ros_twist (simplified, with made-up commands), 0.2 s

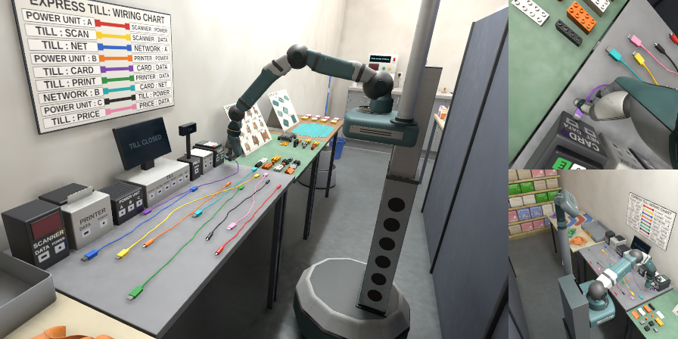R 679 130 843, 68 -4 -73, -72 10 -68, 0, tips 49 48 117, 21 48 121, 5 36 70. Base. Camera -40 1382 1343, 38 -85 -36, -90 -43 5

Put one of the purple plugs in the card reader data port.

twist: {linear: {x: 0.032, y: -0.002, z: 0.001}, angular: {x: 0.02, y: -0.06, z: 0.02}}
gripper: {position: 0.000}
thumb: {thumb_x: 0.000, thumb_y: 0.000, thumb_z: 0.000}
index: {index_x: 0.000, index_y: 0.000, index_z: 0.000}
middle: {middle_x: 0.000, middle_y: 0.000, middle_z: 0.000}
cmd_vel: {linear: {x: 0.000, y: 0.000}, angular: {z: 0.00}}
